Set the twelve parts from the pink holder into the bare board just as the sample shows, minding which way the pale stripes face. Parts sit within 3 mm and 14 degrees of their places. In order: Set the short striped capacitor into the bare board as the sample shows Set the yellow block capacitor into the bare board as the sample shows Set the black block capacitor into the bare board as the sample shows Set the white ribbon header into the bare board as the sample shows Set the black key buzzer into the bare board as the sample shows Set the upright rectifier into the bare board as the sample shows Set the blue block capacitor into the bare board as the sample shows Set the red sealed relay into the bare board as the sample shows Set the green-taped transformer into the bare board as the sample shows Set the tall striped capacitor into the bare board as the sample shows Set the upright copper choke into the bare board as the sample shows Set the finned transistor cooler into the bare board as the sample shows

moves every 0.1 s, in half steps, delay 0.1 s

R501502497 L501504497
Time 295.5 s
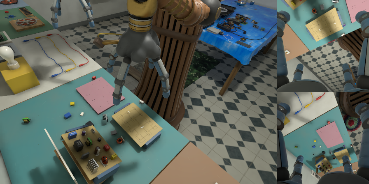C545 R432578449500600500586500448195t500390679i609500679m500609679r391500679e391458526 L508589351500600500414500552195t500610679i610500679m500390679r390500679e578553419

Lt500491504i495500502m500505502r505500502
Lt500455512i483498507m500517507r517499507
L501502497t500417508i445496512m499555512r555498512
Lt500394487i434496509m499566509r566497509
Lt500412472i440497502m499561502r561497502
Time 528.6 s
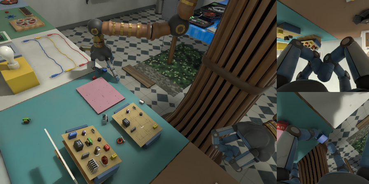C545 R459657458504599514574488566040t500471679i638500664m500531679r359500662e555582449 L575630304424563483559554440000t500504598i506496610m501487627r491504621e715552349

R497458503495464498500i504500497 Li502503416m500505399r499494403
R502478506490440495500r496500496 Li504503417m500502400r497494404
R503496507490428495500r495500496 Li502503419r495494403
R503506507489424498500 Li503504418m500500398r494494403
R502508506489424500500 Li503503419m500499399r499494403
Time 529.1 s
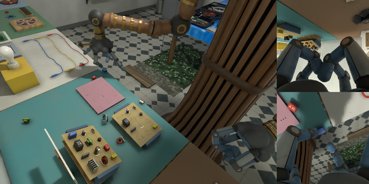C545 R460648459501600509541491591039t500471679i646500658m500530679r357500660e558582451 L575630304424563483559554440000t500504598i506496610m501487627r491504621e715552349

R503508507492424501500r499500499 Li504504418m500505399r497494404
R503510507493424503500 Li506503417m500502400r495494403
R502510506491424506500 Li504504418m500501398r494494403
R505510507489426511500 Li501504416m500500398r499494403
R506512509487430516500 Li504503419m500505398r497494404
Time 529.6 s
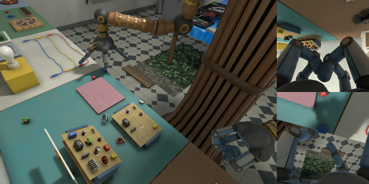C545 R461649460496600500467499595039t500471679i646500658m500530679r354500657e563583456 L575630304424563483559554440000t500504597i506496610m501487627r491504621e715552349

R509516512482450526500e594496581 Li501503416m500503400r495494403
R511520511474474534500 Li505503416m500502400r494494403
R512520508471490535500 Li501504417m500500398r499494403
R512520508469498536500 Li503504416r497494404
R509520507467502537500 Li504503418m500505399r495494403
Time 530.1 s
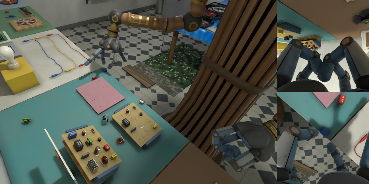C545 R464652461475594477432500574039t500471679i646500658m500530679r354500657e580582470 L575630304424563483559554440000t500504598i506496610m501487627r491504621e715552349

R509522507468502534500 Li505503416m500502400r494494403
R509520507471502531500 Li502504418r499494403
R509518507476502527500 Li505504417m500500398r497494404
R507516506482502520500 Li503503418m500505398r495494403
R503512503486500514500 Li504503417m500504399r494494403
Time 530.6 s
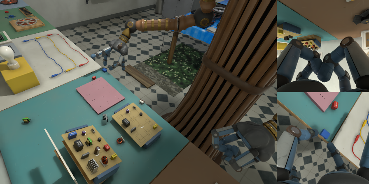C545 R466655462450574455433500574039t500471679i646500658m500530679r354500657e596578479 L575630304424563483559554440000t500504597i506496610m501487627r491504621e714552349

R501508504492500507500 Li502503416m500502400r499494403
R499506503 Li504504417m500501398r497494404
Li502504415m500500398r495494403
Li500504418m500505398r494494403
Li502504416m500503400r499494403
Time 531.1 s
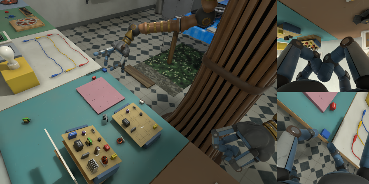C545 R467656462445567450433500574039t500471679i646500658m500530679r354500657e598578479 L575630304424563483559554440000t500504598i506496610m501487627r491504621e714552349

Li500504418m500502400r497494404
R498502501 Li505503417m500500398r495494403
Li506503416r494494403
R500502500 Li501504417m500505399r499494403
Li503504416m500502400r497494404
Li504503418r495494403
Li505503416m500500398r494494403
R496506500496500506500 Li502504418m500505398r499494403
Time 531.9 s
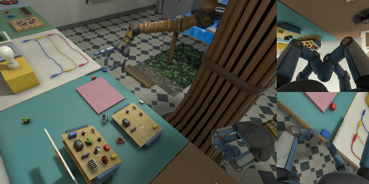C545 R467656462445567450433500574039t500471679i646500658m500530679r354500657e599577480 L575630304424563483559554440000t500504597i506496610m501487627r491504621e714552349

R496512500487502516500 Li505504417m500504399r497494404
R498516501479504523500 Li503503418m500502400r495494403
R499516503477504528500 Li505503417m500501398r494494403
R497518503476504531500 Li502503416m500500398r499494403
R497520503474504532500 Li504504418m500505398r497494404
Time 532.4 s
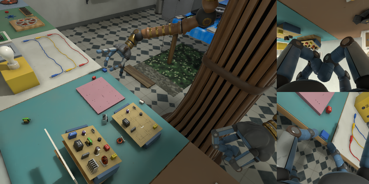C545 R466657462434550443434499575039t500471679i646500658m500530679r354500657e599578477 L575630304424563483559554440000t500504598i506496610m501487627r491504621e714552349

R497518503474504532500 Li502504415m500503400r495494403
R494518502474504532500 Li500504418m500502400r494494403
R493518503476502531500 Li502503416m500501398r499494403
R492518501479502528500 Li500504418m500500399r497494404
R486516492484502519500 Li503505417m500505399r495494403
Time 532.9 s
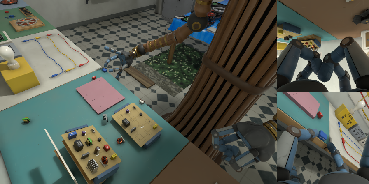C545 R466660463423513438437499578039t500471679i646500658m500530679r354500657e583582467 L575630304424563483559554440000t500504598i506496610m501487627r491504621e714552349

R479512485490500508500 Li500504418m500502400r494494403
R480510486 Li504503417r499494403
Li503503419m500500398r497494404
Li501503416m500499399r495494403
Li505503416m500505399r494494403
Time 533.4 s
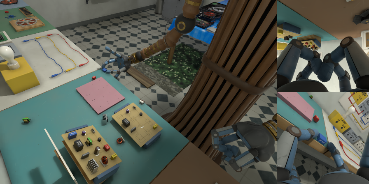C545 R462661460421500438438500579039t500471679i646500658m500530679r354500657e568583462 L575630304424563483559554440000t500504598i506496610m501487627r491504621e715552349

Li502504417m500502400r499494403
Li503504416m500501400r497494404
Li504503418m500500398r495494403
R496510501501500502500 Li505503416m500505398r494494403
Li502504418m500503400r499494403
R497508503 Li505504417m500502400r497494404
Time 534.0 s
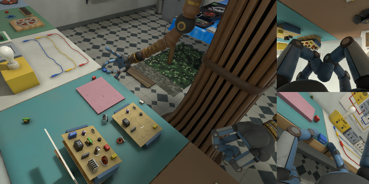C545 R462662460422500438438500578039t500471679i646500658m500530679r354500657e567583462 L575630304424563483559554440000t500504598i506496610m501487627r491504621e714552349

Li503503418m500500398r495494403
Li505503417m500500399r494494403
Rt500503500m500498500 Li502503416m500505399r499494403
Rt500505500m500496500 Li504504418m500502400r497494404
Rt500506499m500496500 Li502504415r495494403
Rt500506499m500495500 Li500504418m500500398r494494403
Rt500505500m500495500 Li502504416m500499399r499494403
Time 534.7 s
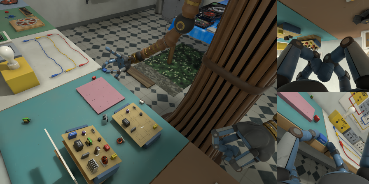C545 R462662460421500438438500579032t500475679i646500658m500527679r354500657e566583462 L575630304424563483559554440000t500504598i506496610m501487627r491504621e715552349

Rt500504500m500495500 Li500504418m500505399r497494404
Rt500505500m500495500 Li503505417m500502400r495494403
Rt500502498m500497498r501500501 Li500504418m500501400r494494403
Rt500505497i498500502m500492495r504500503 Li504503417m500500398r499494403
Rt500504497i493500506m500493496r507500506 Li505504417m500505398r497494404
